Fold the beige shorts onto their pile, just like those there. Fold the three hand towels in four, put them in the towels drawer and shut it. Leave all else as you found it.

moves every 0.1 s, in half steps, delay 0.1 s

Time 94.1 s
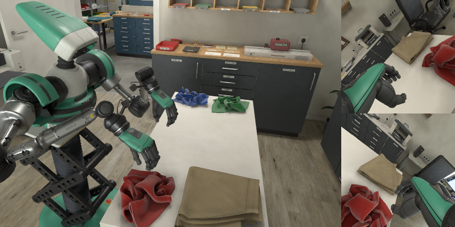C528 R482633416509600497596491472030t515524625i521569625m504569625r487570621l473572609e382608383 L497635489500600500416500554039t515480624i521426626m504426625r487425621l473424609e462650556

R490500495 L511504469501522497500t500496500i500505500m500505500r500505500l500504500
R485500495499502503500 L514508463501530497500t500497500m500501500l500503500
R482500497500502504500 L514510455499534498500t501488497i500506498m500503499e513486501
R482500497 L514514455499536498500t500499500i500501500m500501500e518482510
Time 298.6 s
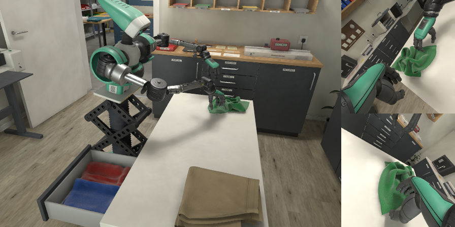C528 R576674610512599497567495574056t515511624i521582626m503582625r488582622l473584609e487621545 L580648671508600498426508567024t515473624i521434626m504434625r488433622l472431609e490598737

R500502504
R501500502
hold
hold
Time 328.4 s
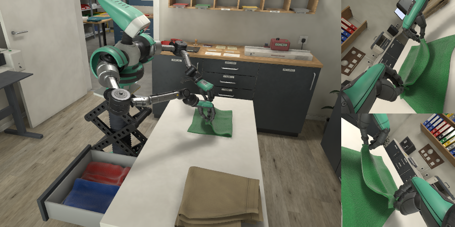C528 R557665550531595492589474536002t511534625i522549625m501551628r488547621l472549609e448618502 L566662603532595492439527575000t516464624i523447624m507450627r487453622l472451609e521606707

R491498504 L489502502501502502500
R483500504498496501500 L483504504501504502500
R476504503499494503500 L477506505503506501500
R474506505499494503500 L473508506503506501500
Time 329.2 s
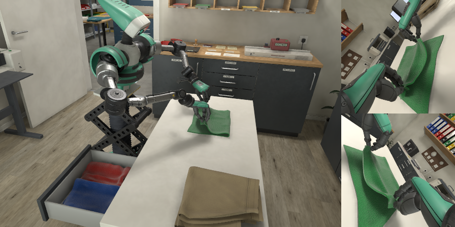C528 R549667552530595493587476543002t511534625i522549625m501551628r488547621l472549609e442618500 L558665605530595493444524579000t516464624i523447624m507450627r487453622l472451609e519607711

R480516506498494501500 L482522505501506502500
R488520503498496501500 L488524503502504499500
R496524500498498501500 L494524502502504499500
R498526501498498501500 L497526499e502504496
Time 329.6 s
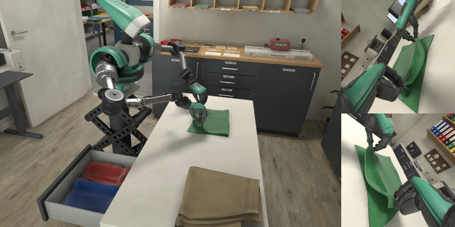C528 R546671553530595492586477546002t511534625i522549625m501551628r488547621l472549609e440619500 L554670605530595493447523581000t516464624i523447624m507450627r487453622l472451609e518610711

R498524501500498500500 L500526500500502500500
R500520500500498500500 L500520500
R500514500 L498514501
hold
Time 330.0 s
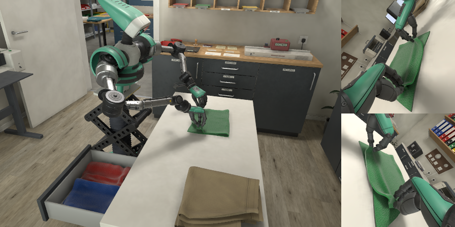C528 R546676553530595492585477547002t511534625i522549625m501551628r488547621l472549609e441620500 L555675605530595492448523582000t516464624i523447624m507450627r487453622l472451609e519611711

L500502500
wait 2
Rt507536484i497483492m504487492l500501500 Lt503471487i497512495
Rt506524491i498493497m503495496r499508502l498507501 Lt501481493i498504498m498504496r499492501l498493501
Rt504502498i499513501m502512498r499517502l497516502 Lt500504499i499488501m498485500r499481501l497482502
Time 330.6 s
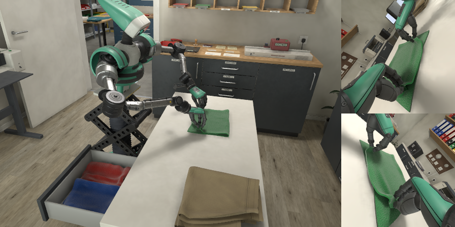C528 R546676553530595492585477547002t511534625i521550625m501552627r488547621l472549609e441620500 L554676605530595492448523582000t516463624i521447624m506450627r487453622l472451610e519611711

Rt504484500i500526501m500523498r499525501l500527500 Lt499520501i500478501m498478499r500474500l500472500
Rt503479500i500524499m501520499r500518499 Lt499524501i500478501m499475500r500482500l502479499
Ri500516499m501514500r501509499 Lt500517501m499485499r501491499
Rt500493500i500506499m501506500r501508499l501506499 Lt500506500i500496500r501493499l501495499
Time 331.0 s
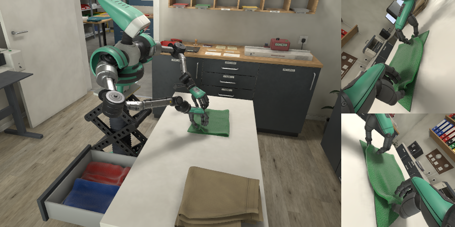C528 R546676553530595492585477547040t515519624i521574626m503573625r487572622l472576610e441620500 L555676605530595492448523582042t515482624i521424625m504426626r487428622l472423610e519611711

Rt500499500 L498500501
Rr500504500 Lt500499500
Lt500499500r500499500
R497500499
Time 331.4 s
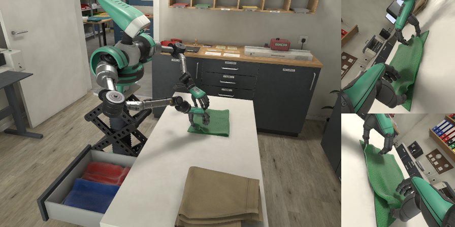C528 R546676553530595492585477547047t515516624i521578625m504577626r487578622l472580609e441620500 L554676606530595492448523582047t515484624i521423625m504422625r488422621l472420609e519611711

hold
R497500499 L499498503
R497498499 L498498504
R496498498
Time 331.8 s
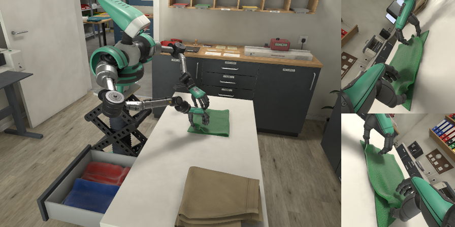C528 R545676553530595492585477547047t515516624i521578625m504577626r487578622l472580609e440620500 L554676606530595492448523582046t515484624i521423625m504422625r488422621l472420609e518611711

L497500502
R496500498
L498500504
R496500498
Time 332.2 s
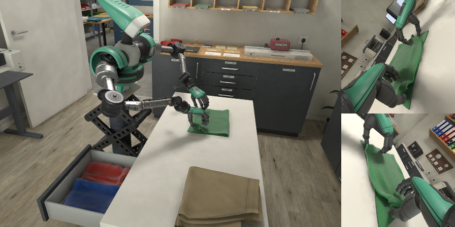C528 R545676552530595492585477547047t515516624i521578625m504577626r487578622l472580609e439620500 L554676606530595492448523582046t515484624i521423625m504422625r488422621l472420609e518611712

L498500504
R497500499
R497500499 L497498502
R496498498
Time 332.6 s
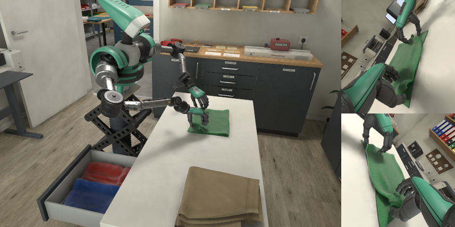C528 R544676552530595492585477547047t515516624i521578625m504577626r487578622l472580609e439620500 L553676607530595492448523582046t515484624i521423625m504422625r488422621l472420609e518611712

R497498499 L499500503
L499500503
hold
hold
hold
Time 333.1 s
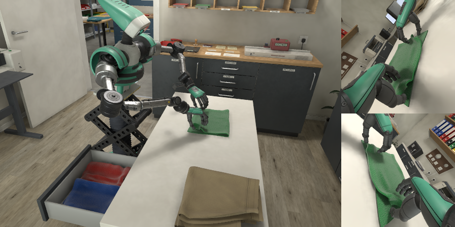C528 R544676552530595492585477547047t515516624i521578625m504577626r487578622l472580609e439620499 L553676607530595492448523582046t515484624i521423625m504422625r488422621l472420609e517611712

R494494499 L496492505
R488486496501498502500 L493486507501502502500
R481474493499498503500 L489476512502502503500
R477468494500498504500 L486468516503502505500
R481464496502496506500 L491464515503504505500
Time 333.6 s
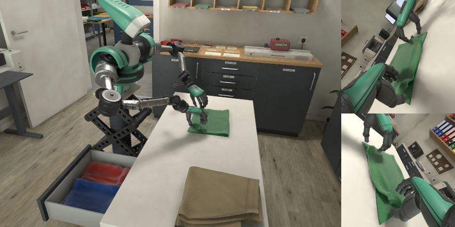C528 R541672551529596493585478548047t515516624i521578625m504577626r487578622l472580609e435616498 L551672609528596493448521583046t515484624i521423625m504422625r488422621l472420609e516608715

R485462495500494507500 L493462512503508508500
R488460493499492510500e497468492 L497460509503510508500
R488458493499490510500 L500460507504510507500
R492456495499490510500 L502460506505510508500
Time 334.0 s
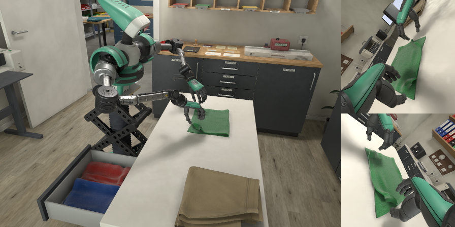C528 R538664550523597494584483552047t515516624i521578625m504577626r487578622l472580609e434610496 L550664612523597494452517586046t515484624i521423625m504422625r488422621l472420609e514603718

R493460497501490509500 L500460504505510508500
R496466498501492509500 L499466503504508507500
R499474498500494507500 L499476503
R500486500 L501488502501502502500
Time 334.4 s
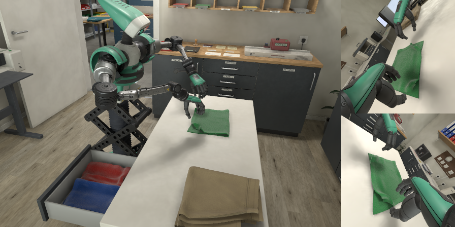C528 R536656549517598495581488558047t515516624i521578625m504577626r487578622l472580609e435608496 L550656613518598496457512590046t515484624i521423625m504422625r488422621l472420609e514599719

L500496500
hold
hold
R507506503 L501508494501504502500e506496494
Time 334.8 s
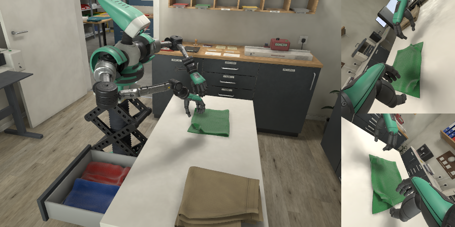C528 R536655549517599496580489559047t515516624i521578625m504577626r487578622l472580609e435608496 L550655613517598496458511590046t515484624i521423625m504422625r488422621l472420609e514599719

R514516507502502503500 L504516488502506506500e514494484
R522524512503506505500 L509524480503510508500
R525530513503508508500 L510530475503512508500
R526532514503506508500 L510532472503514508500
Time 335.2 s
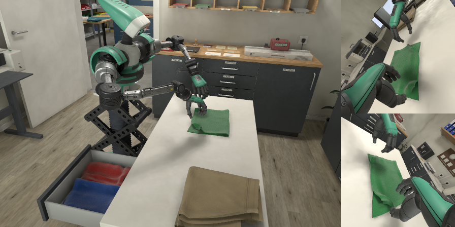C528 R540660551513599497583491556047t515516624i521578625m504577626r487578622l472580609e441610498 L551660609512599497463508593046t515484624i521423625m504422625r488422621l472420609e518599714

R526532514502506506500 L510530472503514508500
R529530515502508506500 L510530472504512507500
R527530516503506508500 L509532473504512507500
R522526512503506505500 L506526477502512506500
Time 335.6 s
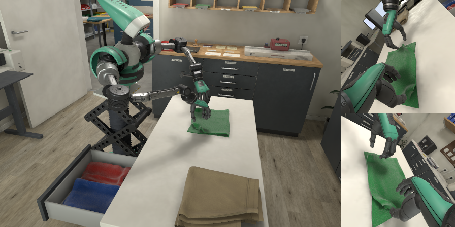C528 R546667555507600498586495551047t515516624i521578625m504577626r487578622l472580609e449613501 L553667603506600499472503596046t515484624i521423625m504422625r488422621l472420609e523601706

R515520509502504503500 L505518482500508504500
R508508505 L502508492501504502500
L499502498
R498498501 L500498500500500500500
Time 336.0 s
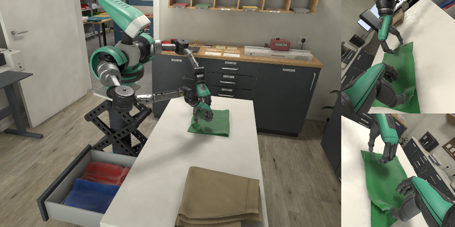C528 R548670556505600499587496550047t515516624i521578625m504577626r487578622l472580609e451615503 L554670600504600499476502597046t515484624i521423625m504422625r488422621l472420609e524602703

L500500500
R500500500
R502506499 L500506500
R503514501e503498501 L500512500
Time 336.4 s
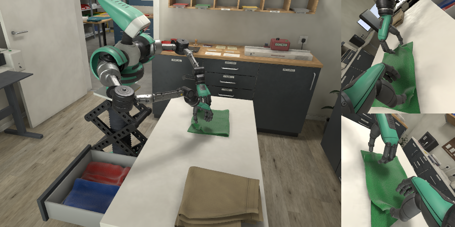C528 R548670556505600499587496550047t515516624i521578625m504577626r487578622l472580609e451615503 L554670600504600499476502597046t515484624i521423625m504422625r488422621l472420609e524602703

R501522502 L499520498
R501524502 L499524498
R501526502 L501524497
R503524501 L501522497e503504493
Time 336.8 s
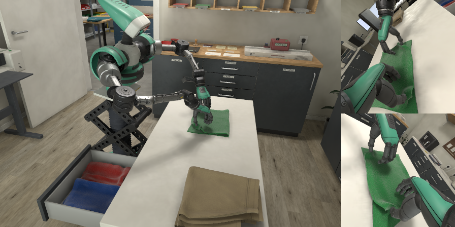C528 R548676556505600499587496550047t515516624i521578625m504577626r487578622l472580609e452616503 L554675600503600499476501597046t515484624i521423625m504422625r488422621l472420609e525604701

R503522501 L499520498e503502493
R503518501 L500516500
L500510500
R500504500
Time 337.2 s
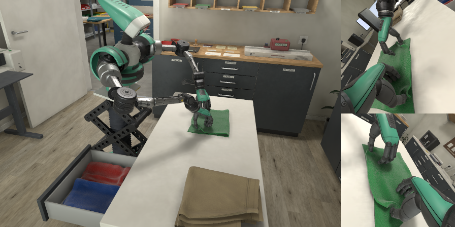C528 R549679556505600499587496550047t515516624i521578625m504577625r487578622l472580609e453617504 L554678600504600499476502597047t515484624i521423625m504423625r488422621l472420609e525605700

Lm501500500
hold
Rt501497500i500503500m500503499r500503500l500503500 Lt500502500i500496500m501497500r500497500l501497500
R497502499t501491500i500509500m501510499r500509500l500509500 L499506503t500509500i500490500m500490500r500492500l501492500
R495502496t501483500i500517500m501518500r500514500l500512499 L499506506t500517500i500482500m500482500r500487500l500488498
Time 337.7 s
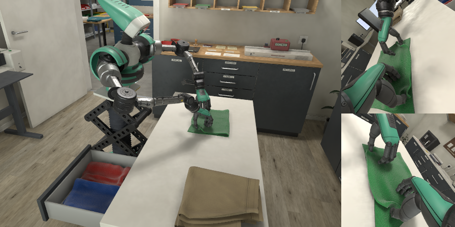C528 R549679556505600499587496550049t515515624i521579625m504579625r487580622l472582609e453617504 L554678600504600499476502597049t515485624i521421625m505421625r488420621l472418610e525605700

R494502494t501476499i500521499m500519500r500516500l500513497 Lt501525498i500477498m500477499r500485500l500487496
R494502494t501473497i500525497m500519500r500516500l500513495 L498506508t501526497i500479497m500479498r500488500l500490496
R493502497t500478495i500518496m500511500r500512499l500508496 L498506508t501523496i500485497m500485498r500493500
R494500499t500488496i500505500m500506500l500506497 L498504508t501516497i500497500r500497500
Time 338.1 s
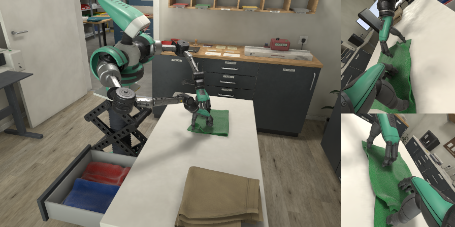C528 R547679555505600499587496550096t516487623i521607623m504603625r487600622l472599605e451617503 L554678600504600499476502597096t515506624i521395623m504396624r487403622l472403606e525605701

R494498499t499502500i500495502m499502500r500502500 L498504508t500509498i500507502m500497500
R495498496t499508503i500492503 L498502508t500492502i500509503m500503502r500502500l500502501
R495500496t499509503m499500500 L498502508t500480504i500510503m500508502
R495500496m500499500 L498502508t500472504i500512503m500510502
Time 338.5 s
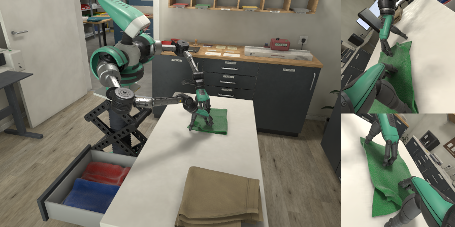C528 R546679555505600499587496550096t515486622i521602625m504606625r487604622l472603603e450617503 L553678602504600499476502597096t515511623i521398625m504393624r487403622l472403606e524605702

R493500497m500498500 L497504507t501469502i500514502m500510501
R494500494m500498500 L497506507t501479501i500510501
R495500496i500503499m500498500 L497506507t501490500i500504500r500502500l500501501
R495500496 L498506508t501493498i500509498m500512499r500505500l500504502
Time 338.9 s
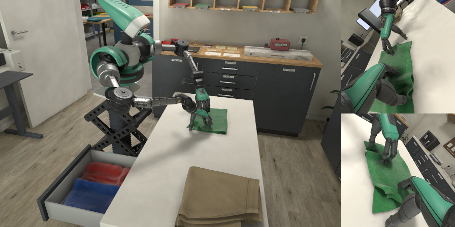C528 R545679554505600499587496550096t515491624i521601626m504605625r487604622l472603603e449617502 L553678603504600499476502597063t515485626i521411627m504403626r488404622l472404606e524604704

R493500497 Li500511498m500513499r500511500l500509503
R493500497i500503499 L498506508t501498498i500507498m500509499r500514500l500513502
R495500496 L497506507i500503499m500504500r500512500l500511501
R495500496 L497506507i500502500m500503500r500508500l500507500
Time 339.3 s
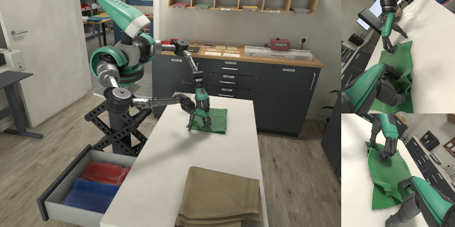C528 R544679553505600499587496550096t515491624i521603625m504604625r487604622l472603603e447617501 L553678604504600499476502597049t515480624i521419625m504414625r488417622l473416609e523605705

Lt500502500
Lt500503501r500502500l500502500
Lr500502500
Ll500501500
Lm500502500l500501500
R499498498i500499500 Lr500501500
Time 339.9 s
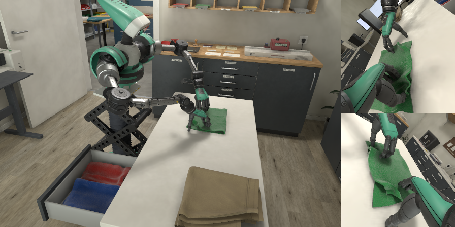C528 R543679553505600499587496550096t515491624i521604625m504604625r487604622l472603603e447617501 L553678604504600499476502597048t515481624i521420625m504416625r488424622l472421609e523605705

R496498498 Ll500501500
R490496495
R486496493
R481496489
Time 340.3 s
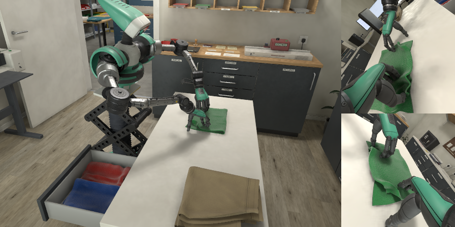C528 R541679552505600499587496550096t515491624i521599626m504604625r487604622l472603603e445616500 L553678604504600499476502597048t515481624i521420625m504417625r488424622l472422609e523605705

R478498488
R478500488
R478500488
R477500486
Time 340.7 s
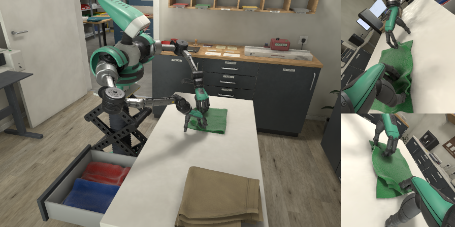C528 R536678549505600499587496550096t515491624i521599626m504604625r487604622l472603603e440615498 L553678604504600499476502597048t515481624i521420625m504417625r488424622l472422609e523605705

R477500486
R477500486
R477502486
R475502487
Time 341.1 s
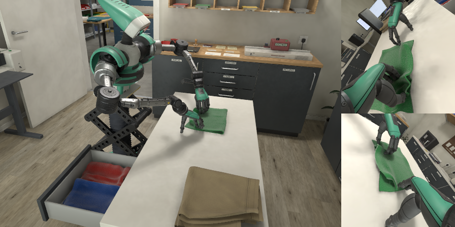C528 R531678546505600499587496550096t515491624i521599626m504604625r487604622l472603603e435614497 L553678604504600499476502597048t515481624i521420625m504417625r488424622l472422609e523605705

R477500486i500505498
R477500486i500506498
R477500486i500506498
R475500487
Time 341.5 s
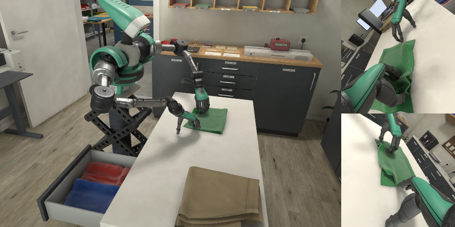C528 R526679543505600499587496550096t515491624i521602626m504604625r487604622l472603603e429612496 L553678604504600499476502597047t515481624i521420625m504417625r488424622l472422609e523605705

R475500487i500502499
R477502486
R478502488
R481500489i500503499
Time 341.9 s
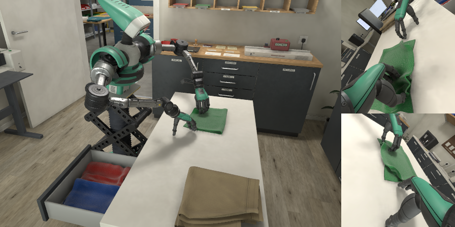C528 R521679540505600499587496550096t515491624i521600626m504604625r487604622l472603603e423611495 L553678604504600499476502597047t515481624i521420625m504417625r488424622l472422609e523605705

R485500491
R488500493
R492500495
hold
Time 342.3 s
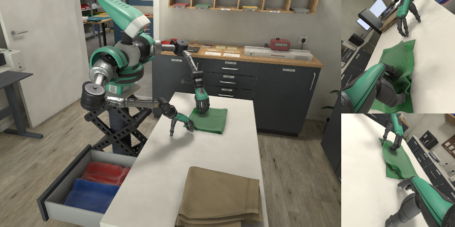C528 R518679539505600499587496550096t515491624i521600626m504604625r487604622l472603603e421609495 L553678604504600499476502597047t515481624i521420625m504417625r488424622l472422609e523605705

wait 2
R500498500 L499504503
R500496500 L499502503
R500494500
R500492500 L499502503
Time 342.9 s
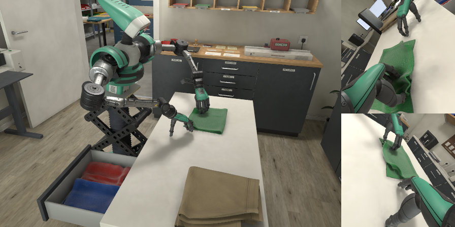C528 R518678539505600499587496550096t515491624i521601626m504604625r487604622l472603603e420609495 L553678605504600499476502597048t515481624i521420625m504417625r488424622l472422609e523604705

R500492500 L499500503
R501494502
R501494502 L498498501
R500494500
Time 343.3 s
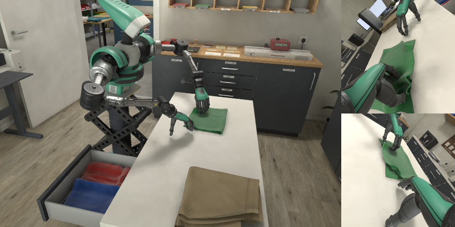C528 R518677539505600499587496550096t515491624i521601626m504604625r487604622l472603603e420609495 L553678605504600499476502597048t515482624i521420625m504417625r488424622l472422609e523604705

R500494500 L500498500
R500494500 L501498502r500501500
R500494500
R500494500 L500496500l500501500
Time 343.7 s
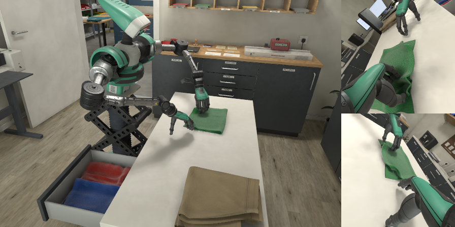C528 R518676539505600499587496550096t515491624i521601626m504604625r487604622l472603603e420609495 L553677605504600499476501597048t515482624i521421625m504417625r488425622l472422609e523604705

hold
hold
hold
R502490503 L499492503
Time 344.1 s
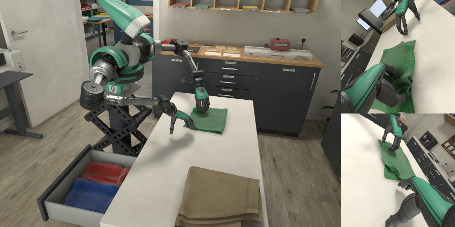C528 R518675539505600499587496550096t515491624i521601626m504604625r487604622l472603603e420608495 L553677605504600499476501597048t515482624i521421625m504418625r488425622l472423609e523604705

R507480507 L499482503
R513466513 L498470504
R518458517 L497462507t500508500i500495500m500499500r500491500l501493500
R522456519500498500500e526490500 L497460509t500513500i500490500m500493500r500486500l500485499
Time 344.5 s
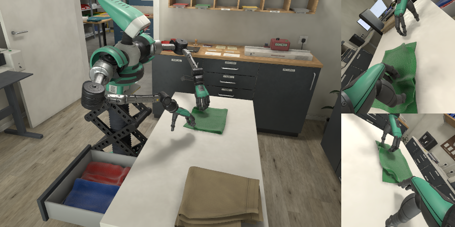C528 R521669541505600499587496550096t515491624i521601626m504604625r487604622l472603603e422608494 L552671606504600499476502597051t515484624i521420625m504417625r488423622l472421609e522602707

R526460522499496498500 L497458509500498500500t500517500i500485500m500487500r500484500l500483497
R528462522499492498500 L495460510499496498500t500515500i500487500m500486500r500485500l500487496
R531464523499488498500 L495460510498494497500i500491500r500489500
R532466524498488497500 L496460512499492498500l500496498e489480519
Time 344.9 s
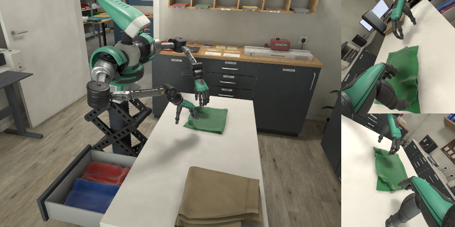C528 R527661546506600498583496555096t515491624i521601626m504604625r487604622l472603603e429607495 L551662608505600498474503596086t515503625i521403625m504403625r488403622l472403606e520600711

R535468525498488497500 L495462515501494497500
R530478521499490498500 L496468512501496497500
R521486515499492498500 L497478509499496498500l500501500
R512492507 Ll500501501
